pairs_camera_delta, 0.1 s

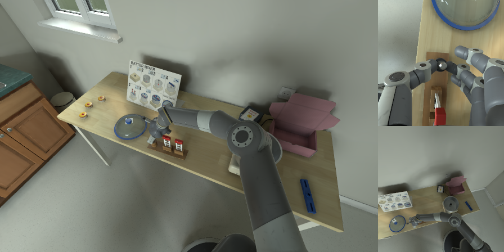R -211 56 986, -43 38 82, 32 -78 53, 12, tips 0 -18 176, 30 33 178, 0 17 176, -30 32 178. Base. Head 48 51. Camera 908, 0 -63 -78

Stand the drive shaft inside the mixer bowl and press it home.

position x=+0 y=-5 z=-7 grip=-12 thumb thumb_x=+0 thumb_y=+20 thumb_z=-10 index index_x=+0 index_y=+0 index_z=+0 middle middle_x=+0 middle_y=-19 middle_z=-7 ring ring_x=+0 ring_y=+0 ring_z=+1
